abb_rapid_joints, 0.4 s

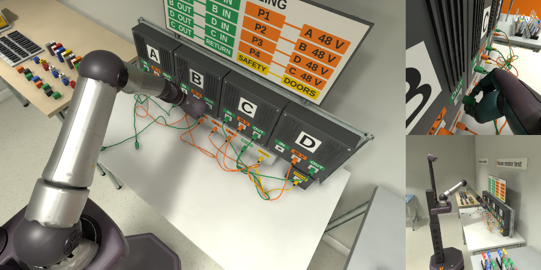R joints -20 64 -1 74 111 -50 -10, 709 76 972, 54 0 -84, 4 -100 3, 5, tips 17 32 124, 16 59 126, 6 45 62, -10 43 56, -22 42 51. Torso joints 825. Base. Camera 153 -298 1760, 47 32 -83, 60 -80 3
MoveAbsJ [-20.4,63.7,-0.8,74.0,111.3,-50.0,-10.4], vmax, fine, tool0;
g_MoveTo 5.0;
Set_thumb [17.3,31.8,124.1];
Set_index [15.7,58.7,125.7];
Set_middle [6.4,44.8,62.3];
Set_ring [-10.5,43.3,55.6];
Set_little [-22.0,41.7,50.8];
Set_torso [824.7];
Set_base [0.0,0.0,0.0];

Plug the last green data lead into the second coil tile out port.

MoveAbsJ [-20.1,64.2,-0.6,72.8,111.5,-50.2,-11.2], vmax, fine, tool0;
g_MoveTo 0.0;
Set_thumb [16.0,44.4,120.6];
Set_index [18.1,45.3,120.7];
Set_middle [6.3,44.9,62.7];
Set_ring [-10.7,43.6,55.4];
Set_little [-21.5,41.4,51.0];
Set_base [0.1,0.0,0.0];
